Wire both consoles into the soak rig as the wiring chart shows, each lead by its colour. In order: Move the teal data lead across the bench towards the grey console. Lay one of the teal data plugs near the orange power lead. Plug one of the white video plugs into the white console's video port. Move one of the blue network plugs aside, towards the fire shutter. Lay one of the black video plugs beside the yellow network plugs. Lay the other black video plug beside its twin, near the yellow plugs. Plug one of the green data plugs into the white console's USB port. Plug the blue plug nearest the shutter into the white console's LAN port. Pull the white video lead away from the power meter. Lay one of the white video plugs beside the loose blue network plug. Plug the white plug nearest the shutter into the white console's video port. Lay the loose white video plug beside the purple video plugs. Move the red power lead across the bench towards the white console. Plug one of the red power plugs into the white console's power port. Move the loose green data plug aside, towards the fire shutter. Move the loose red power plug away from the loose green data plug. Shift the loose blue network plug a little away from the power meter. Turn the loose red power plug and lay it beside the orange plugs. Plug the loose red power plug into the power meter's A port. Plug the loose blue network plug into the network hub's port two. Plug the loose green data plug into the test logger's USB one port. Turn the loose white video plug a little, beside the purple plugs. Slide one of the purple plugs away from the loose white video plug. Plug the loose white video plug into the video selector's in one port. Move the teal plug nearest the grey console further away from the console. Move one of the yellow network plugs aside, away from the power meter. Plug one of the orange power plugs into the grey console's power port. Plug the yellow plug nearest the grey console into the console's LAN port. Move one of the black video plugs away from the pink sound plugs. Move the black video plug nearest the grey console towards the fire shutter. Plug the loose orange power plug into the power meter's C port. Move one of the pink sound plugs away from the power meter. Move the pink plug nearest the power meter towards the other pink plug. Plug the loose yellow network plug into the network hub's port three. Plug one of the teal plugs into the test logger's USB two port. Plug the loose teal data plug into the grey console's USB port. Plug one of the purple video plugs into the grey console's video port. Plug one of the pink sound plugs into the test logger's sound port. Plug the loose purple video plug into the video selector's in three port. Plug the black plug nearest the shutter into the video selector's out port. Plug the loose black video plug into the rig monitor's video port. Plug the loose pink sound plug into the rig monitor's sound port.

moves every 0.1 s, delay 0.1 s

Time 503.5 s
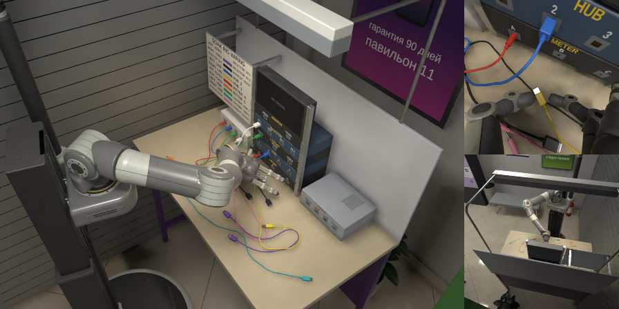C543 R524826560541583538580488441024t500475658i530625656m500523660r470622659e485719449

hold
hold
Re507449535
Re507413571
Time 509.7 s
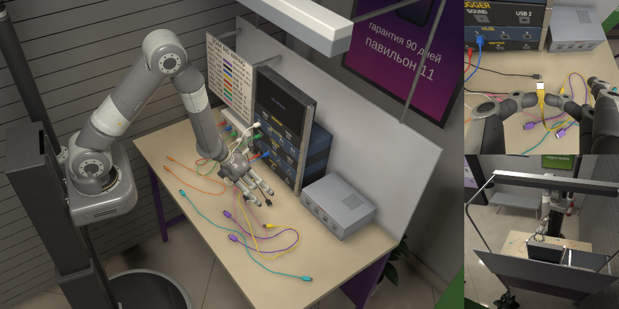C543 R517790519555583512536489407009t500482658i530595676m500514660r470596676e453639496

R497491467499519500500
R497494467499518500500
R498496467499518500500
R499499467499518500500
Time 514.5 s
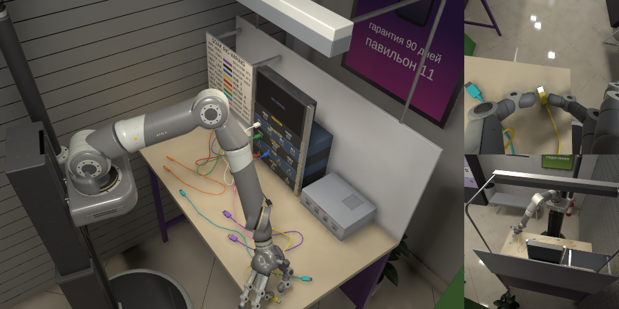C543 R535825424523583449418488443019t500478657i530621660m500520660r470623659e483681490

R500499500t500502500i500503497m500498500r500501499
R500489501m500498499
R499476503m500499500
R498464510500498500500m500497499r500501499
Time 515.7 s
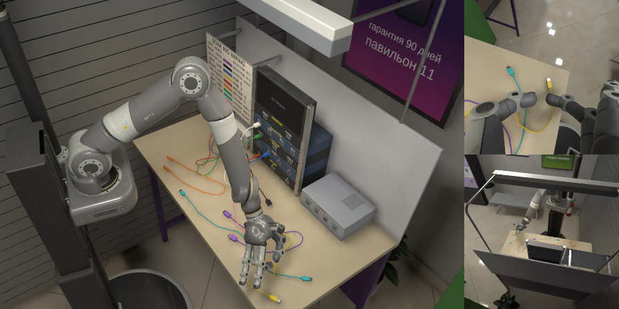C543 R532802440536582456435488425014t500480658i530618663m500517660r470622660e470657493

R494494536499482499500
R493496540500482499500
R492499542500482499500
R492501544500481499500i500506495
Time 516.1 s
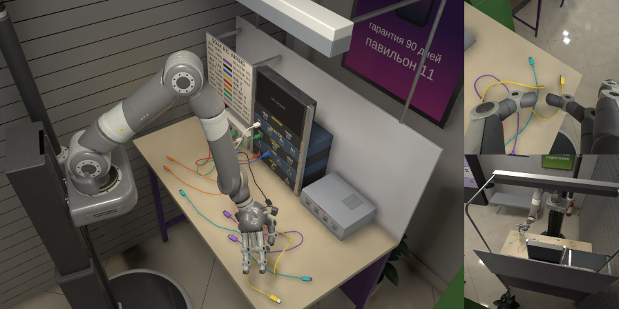C543 R529800455547581465456487411014t500480658i530616665m500518660r470622660e466650487

R491502544500481499500
R490502544501482499500
R490502543501482499500i500505496
R489502540501482498500i500505496
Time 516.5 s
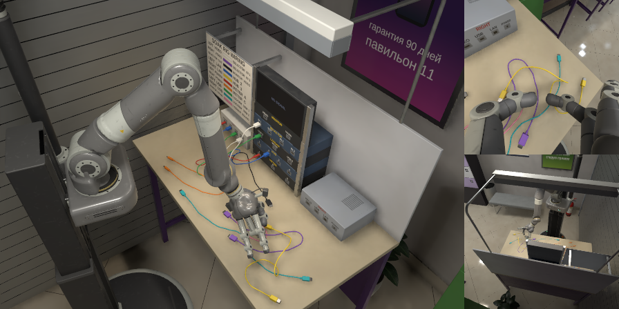C543 R525800475556580480483487402014t500480658i530618663m500518660r470622660e465648487

R488503539501481498500i500505496
R488503536500481499500i500504496
R488502535500482499500
R487502533501482499500i500503497
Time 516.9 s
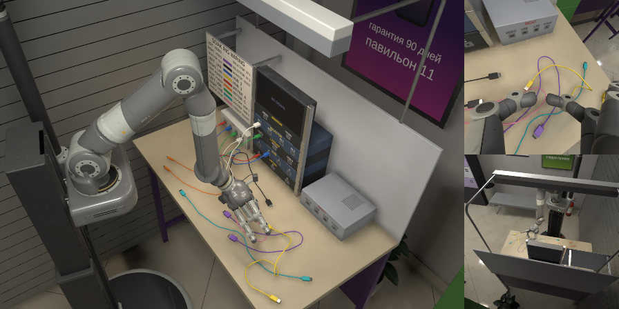C543 R521801493561579496511487401014t500480658i530623659m500518660r470622660e465649487

R487502532501481499500
R486502529501481499500
R485502529501482499500i500504496
R486502527501482499500i500504496
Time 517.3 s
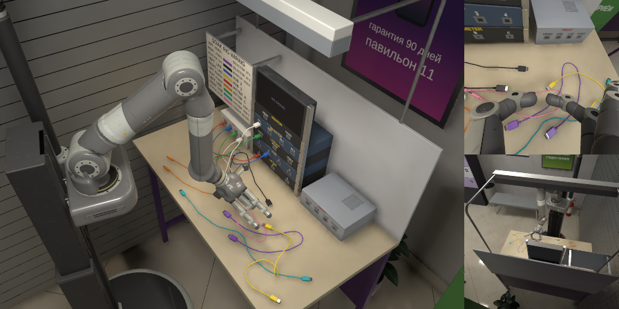C543 R515802508561578514538487408014t500480658i530622659m500518660r470622660e466650486

R485502525501481499500
R484501523502481499500
R483501522502481500500
R481502522501482500500
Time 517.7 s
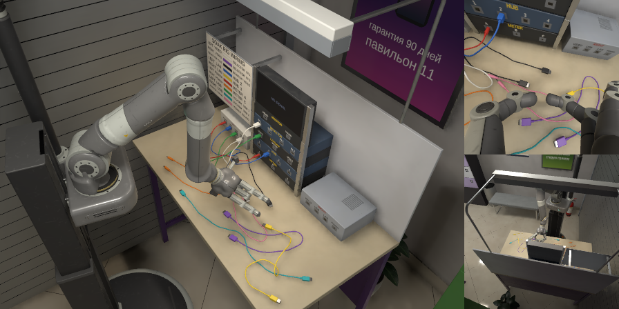C543 R508802520556576532562487423014t500480658i530622659m500518660r470622660e468652483

R479502523501482499500
R478502523501481499500
R477502522502481500500e504504499
R475502522502482500500e504504501
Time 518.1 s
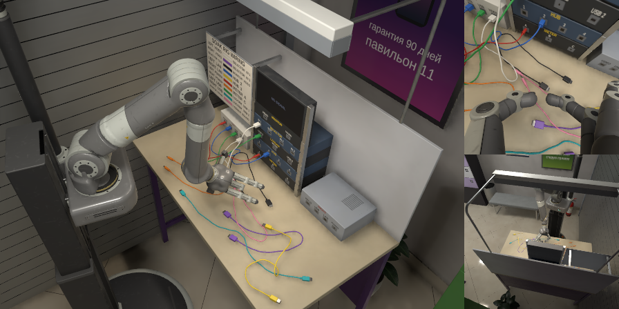C543 R498803531546575547581486443014t500480658i530622659m500518660r470622660e469653482

R473502524501482500500
R471502524501481500500
R469502523502481500500
R467502523502482500500
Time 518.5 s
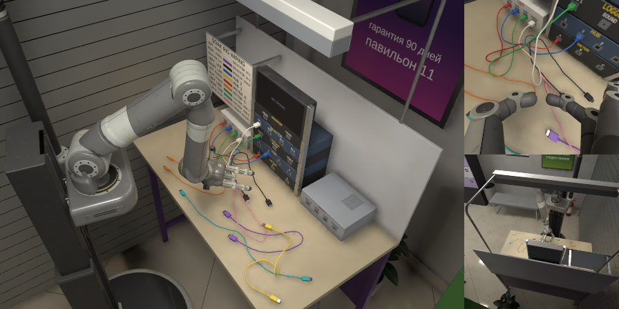C543 R486804542531574559594487468014t500480658i530622659m500518660r470622660e471655483

R465502524501482500500
R464502525501481500500e502505513
R463502524502481501500e501505515
R461502524502482501500e501506516
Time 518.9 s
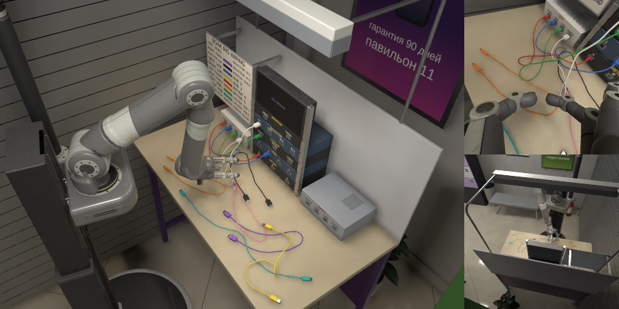C543 R470805553513573567599486495014t500480658i530622659m500518660r470622660e472658488

R460503524501482500500
R462504523501482501500
R465505521501481501500
R468506519501481501500
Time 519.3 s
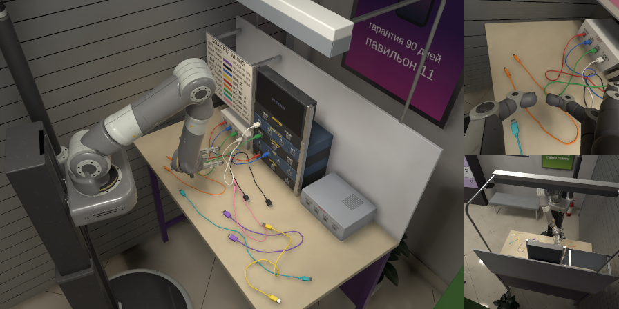C543 R452806564494571570597487523014t500480658i530622659m500518660r470622660e472661495

R470508518501482501500e503512517
R471512519501482501500e503516521
R470516519501483501500
R471523517501488500500
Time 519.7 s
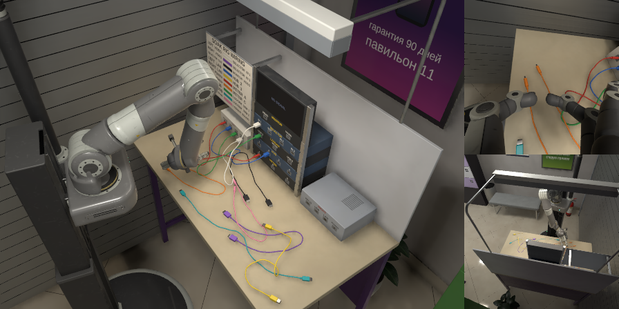C543 R438810572473570566586487549014t500480658i530622659m500518660r470622660e474667503

R474529515501494500500
R483530509
R493525504
R498514500
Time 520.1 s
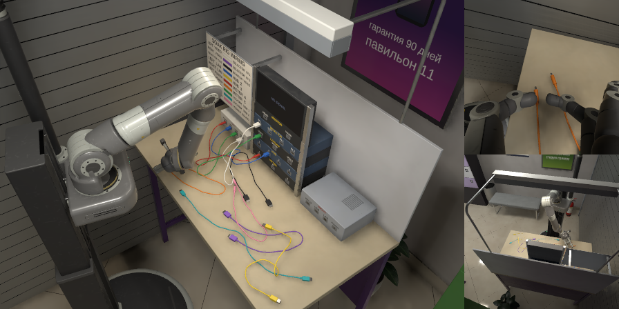C543 R427822578465569563580487559014t500480658i530622659m500518660r470622660e476680514

hold
R500500500
hold
hold
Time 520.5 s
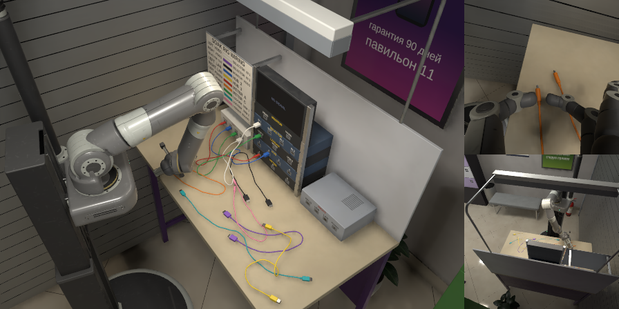C543 R427825579465569563580487558014t500480658i530622659m500518660r470622660e477684515

hold
R500506499500499500500
R500512499500497500500e501509505
R501513499
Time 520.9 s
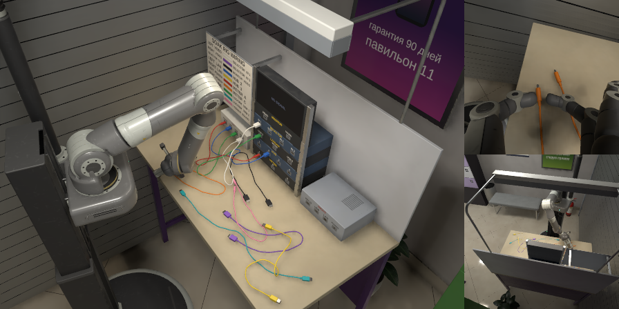C543 R427827578465569563579487559014t500480658i530622659m500518660r470622660e477685515

R501511499
R501508499
R500505500
R500503500r500505495
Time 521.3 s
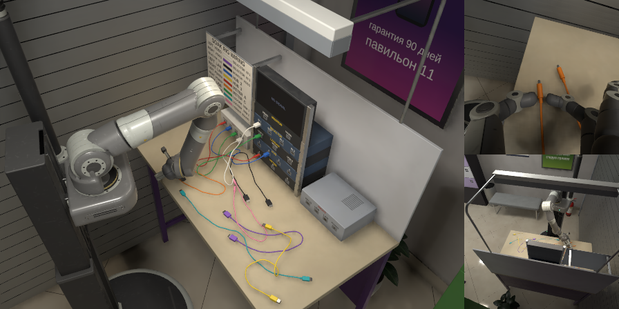C543 R427832578464569563578486560014t500480658i530622659m500518660r470622659e477690517

Rr500505495
Rt500499500r500505495
Rr500505494
Rt500503501i500503497m500496500r500503497
Rt500504501m500495500r500502498
R501501500t500504501m500495500r500501499
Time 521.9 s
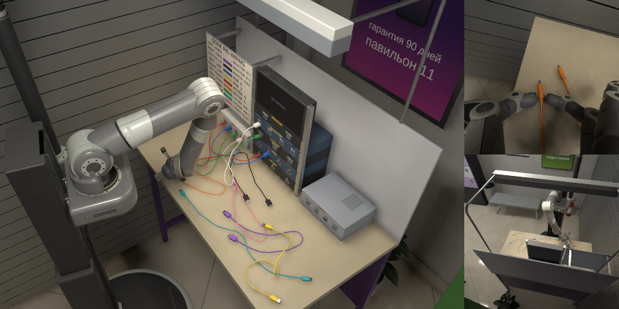C543 R427832578464569562578486561011t500481657i530622660m500516660r470623658e477690517

Rt500504501m500495500
Rt500504500m500495500
Rm500495500
R500501500t500501499i500503497m500496498
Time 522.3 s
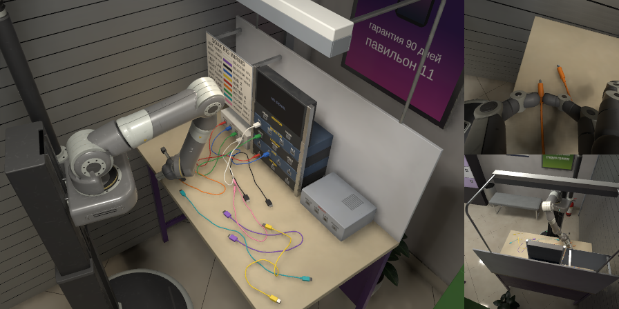C543 R427832578464569562578486561003t500485658i530621660m500512661r470623659e477690517

Rt500503498i500500499m500493496r500499501
R500500500t500506496i500497502m500488493r500495504
R500497499t500509495i500495504m500485491r500492506
R499489496500501501500i500495504r500491507
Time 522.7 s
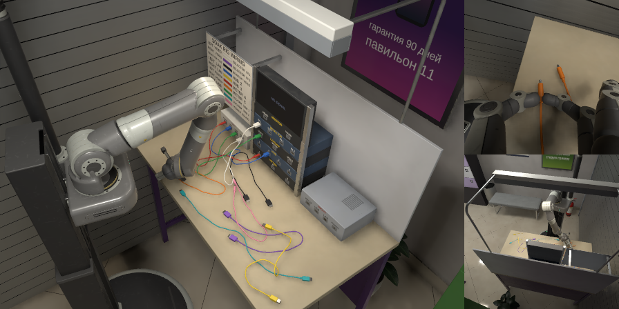C543 R427831578464569563578486560003t500485658i530615665m500511661r470621660e477690517

R500480493501502502500i500496503r500492506
R504470488502503503500t500507496i500497502m500489493r500492505
R509464484503504503500t500505497i500497502m500492495r500492505e501470472
R513462483502505502500r500492505
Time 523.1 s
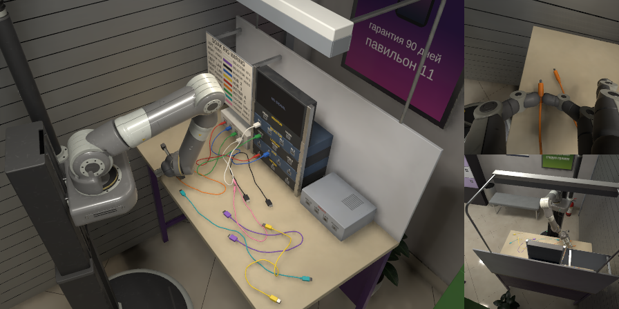C543 R428821574465567565581487557003t500485659i530609669m500511661r470609669e478683511

R516462483502504502500t500506496i500498501m500490494r500492505
R518463483502504501500t500507496m500489494r500492504
R521464481501505501500i500498501m500488493
R522465481500505501500t500509495i500497502m500486492r500496502
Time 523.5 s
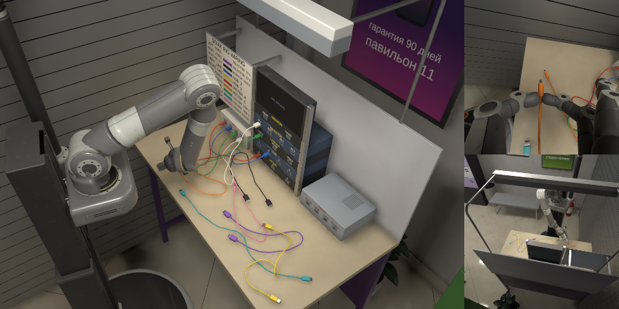C543 R436804566469565569585487550003t500485659i530607671m500511661r470600674e475667497

R523466481500505500500t500509494i500496502m500485491r500496502e479462476
R524468481500506500500
R525469480499507500500
R526470479499507499500i500497501
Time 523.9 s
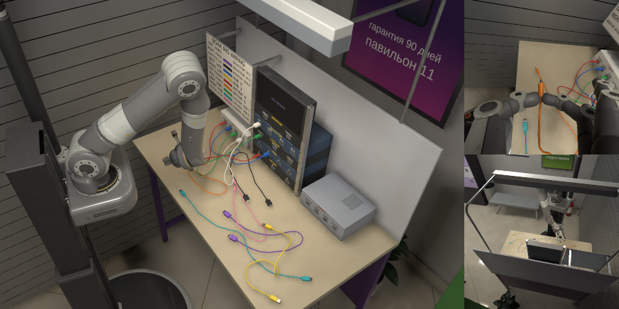C543 R446790558476566571590487542003t500485659i530602673m500511661r470595676e466650486

R526471478498507499500i500496502
R528473478498508499500
R529475477498509499500i500496502
R529476476498509499500
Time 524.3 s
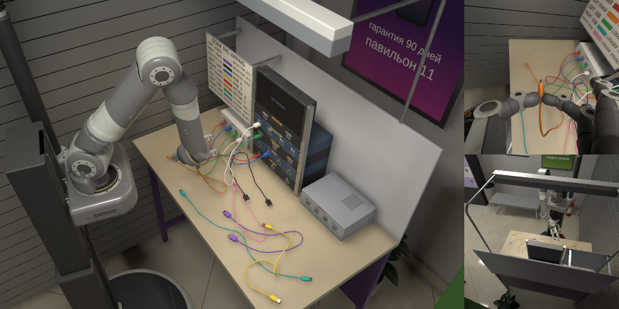C543 R459777548486568572594487531003t500485659i530599675m500511661r470595676e453636478

R530478476498510499500
R531480475497511499500
R531482474497511499500
R531485473497512499500
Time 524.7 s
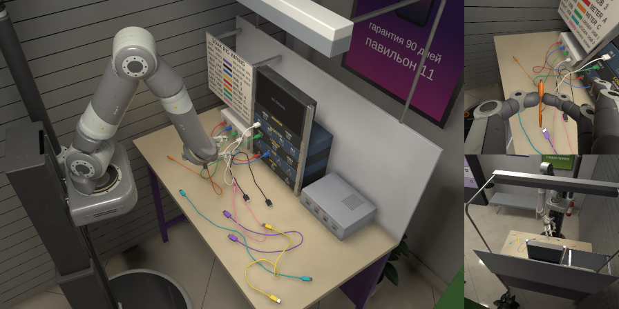C543 R472767536498572570598486516003t500485659i530596676m500511661r470595676e440627474

R531487472497514499500
R530489470497515500500t500509495i500498500m500486492r500499500
R529491469497516500500t500509494m500485491
R528493468497516500500i500499500
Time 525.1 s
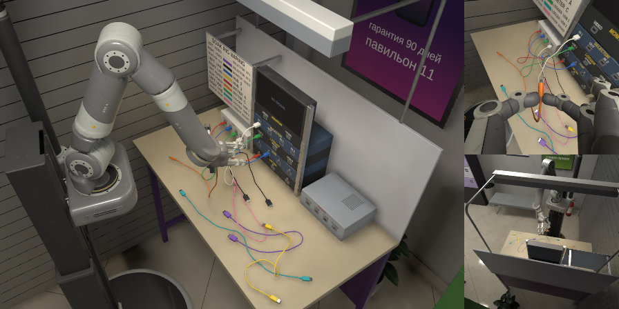C543 R486762523513575565599486496003t500485659i530595676m500511661r470594677e432623472

R527494467497517500500
R525497466497518500500
R523498465497518500500
R521499465497518500500
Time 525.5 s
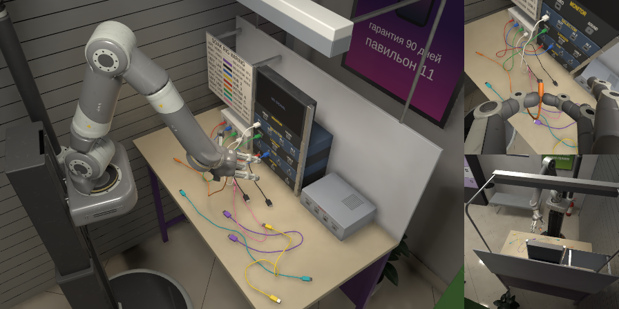C543 R498760508529577556594486470003t500485659i530595676m500511661r470594676e428622470

R520500465498519500500
R517502465499518500500
R515503464499518499500
R514503464499519499500
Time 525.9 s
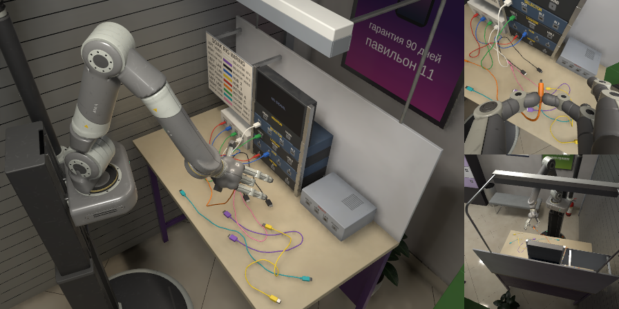C543 R507760492543578545583486446003t500485659i530595676m500511661r470594676e427621468

R512504463499519500500
R510504463500518500500
R510504463500518499500
R509505462500519498500t500508495m500487493
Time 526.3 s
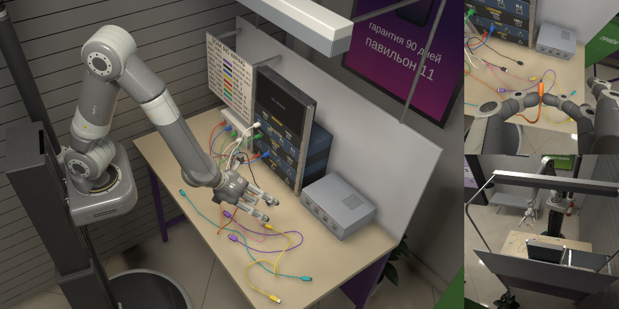C543 R512762475554578531564486424003t500485659i530595676m500511661r470594676e427622466

R507505462501519498500t500509495m500486492
R506506461501518498500t500510494m500485491
R506506460500518498500
R505506460500519498500
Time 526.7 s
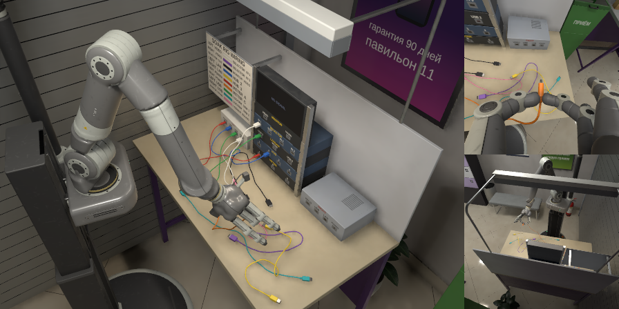C543 R515765457563576515540486409003t500485659i530595676m500511661r470594676e430623463

R505505461500519498500
R504505461500518497500
R504506460500518497500
R503507459500518497500
